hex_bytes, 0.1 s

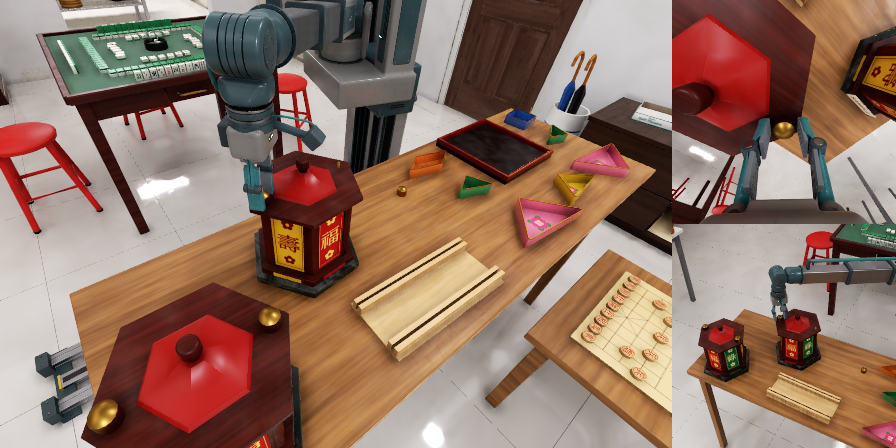R -108 359 444, 0 100 0, -18 0 -98, 35. Base. Camera 577, 3 69 72, 100 -5 0

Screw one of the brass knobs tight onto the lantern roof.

8008008008007FF5DAA26800800800
